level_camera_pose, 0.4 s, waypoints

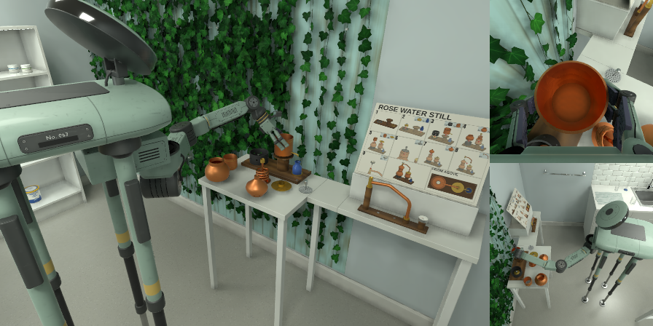R 182 561 1380, 66 74 -11, -17 0 -99, 89. Base. Camera 724, -1 44 90, 100 2 0
R546640595566574489483500401089 B500500500

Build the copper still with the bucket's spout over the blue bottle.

R546644595566574488482500402080
